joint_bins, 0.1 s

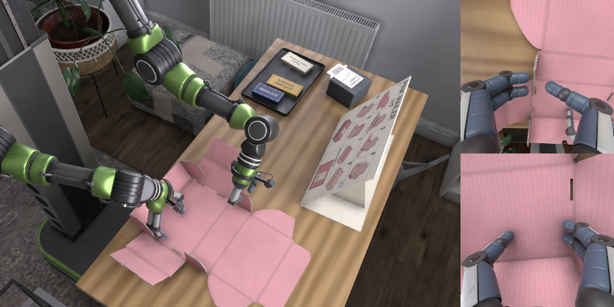R joints -21 -7 93 34 -60 97, 450 -45 821, 27 -4 -96, -5 -100 3, 77, tips 0 -47 146, 12 47 146, -12 48 146. L joints -4 23 65 40 -87 90, 597 114 877, 0 0 -100, -4 -100 0, 23, tips 0 20 129, 12 -19 130, -12 -19 130. Torso joints 732. Base. Camera 850 -450 1900, -28 53 -80, 86 51 3

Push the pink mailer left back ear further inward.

128 128 128 128 128 128 167 128 128 128 128 128 128 128 128 128 128 130 119 128 134 123 37 128 128 127 128 128 128 128 128 128 128 128 128 128
